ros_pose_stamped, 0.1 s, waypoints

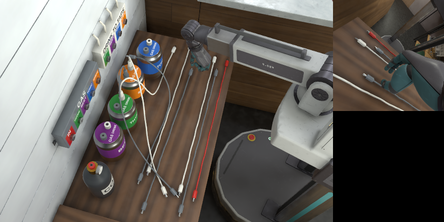R 559 -45 855, 29 14 -95, -93 -21 -31, 27, tips 15 27 122, 24 68 123, 6 69 123, -8 32 78, -18 33 70. Base. Camera 168 864 2155, 26 -42 -87, -85 -53 0
pose: {position: {x: 0.5589, y: -0.0451, z: 0.8552}, orientation: {x: -0.773, y: 0.613, z: -0.071, w: 0.145}}
gripper: {position: 0.0270}
thumb: {thumb_x: 0.0151, thumb_y: 0.0266, thumb_z: 0.1220}
index: {index_x: 0.0236, index_y: 0.0684, index_z: 0.1231}
middle: {middle_x: 0.0064, middle_y: 0.0687, middle_z: 0.1228}
ring: {ring_x: -0.0084, ring_y: 0.0316, ring_z: 0.0783}
little: {little_x: -0.0182, little_y: 0.0326, little_z: 0.0701}
base: {forward: 0.0000, left: 0.0000, turn_left: 0.000}

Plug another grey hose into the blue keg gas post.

pose: {position: {x: 0.5724, y: -0.0450, z: 0.8316}, orientation: {x: -0.817, y: 0.573, z: -0.059, w: 0.034}}
thumb: {thumb_x: 0.0152, thumb_y: 0.0265, thumb_z: 0.1220}
middle: {middle_x: 0.0063, middle_y: 0.0690, middle_z: 0.1227}
ring: {ring_x: -0.0085, ring_y: 0.0312, ring_z: 0.0777}
little: {little_x: -0.0180, little_y: 0.0323, little_z: 0.0700}
base: {forward: 0.0006, left: -0.0003, turn_left: 0.000}
